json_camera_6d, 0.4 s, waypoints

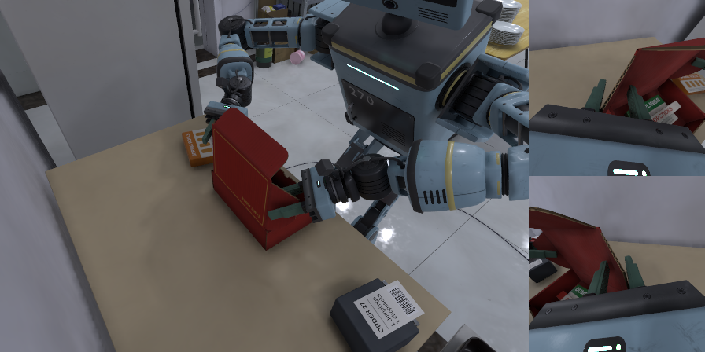R -133 -93 821, -30 76 -58, -96 -23 18, 29. L 21 64 680, -92 30 27, -1 -70 72, 39. Base. Camera 684, 3 -71 -70
{"right": {"position": [-0.133, -0.093, 0.821], "rotation": [-0.004, -0.609, -0.793, -0.955, -0.232, 0.183], "gripper": 0.029}, "left": {"position": [0.021, 0.064, 0.680], "rotation": [-0.402, -0.654, -0.642, -0.013, -0.696, 0.718], "gripper": 0.039}, "base": [0.000, 0.000, 0.000]}

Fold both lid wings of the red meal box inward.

{"right": {"position": [-0.133, -0.093, 0.820], "rotation": [-0.005, -0.610, -0.792, -0.953, -0.237, 0.189], "gripper": 0.076}, "left": {"position": [0.021, 0.064, 0.680], "rotation": [-0.402, -0.653, -0.642, -0.015, -0.696, 0.718], "gripper": 0.076}, "base": [0.000, 0.000, 0.000]}
